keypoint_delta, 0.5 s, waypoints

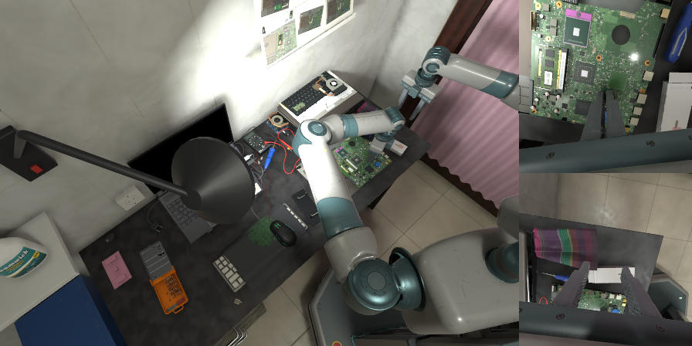R 541 984 789, 0 100 0, 64 0 -77, 56. L 410 1108 648, 0 100 0, 53 0 85, 4. Base. Camera 1131, -5 88 47, 100 5 0

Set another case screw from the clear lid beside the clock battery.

R500500500 L499503498494500499505500503 B500500500
